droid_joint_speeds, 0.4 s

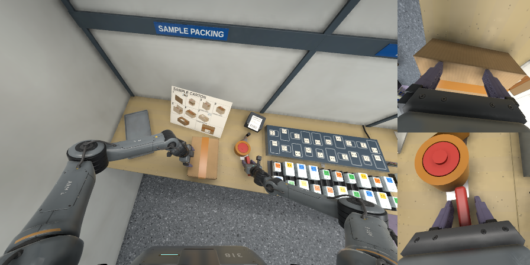R joints 26 53 -94 82 15 -29 -96, 392 -343 820, 58 1 -82, 2 -100 1, 50. L joints 60 25 -104 84 -47 -14 46, 402 50 920, -3 -28 -96, 99 -11 0, 94. Torso joints 656. Base. Head 0 67. Camera 218 0 1764, 39 0 -92, 0 -100 0

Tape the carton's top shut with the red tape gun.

[-0.02, 0.16, -0.02, 0.26, 0.05, -0.09, -0.05, 0.47, 0.02, 0.02, 0.02, 0.06, -0.03, -0.01, 0.03, 0.00, 0.001, 0.000, 0.000, 0.000, 0.00, 0.00]
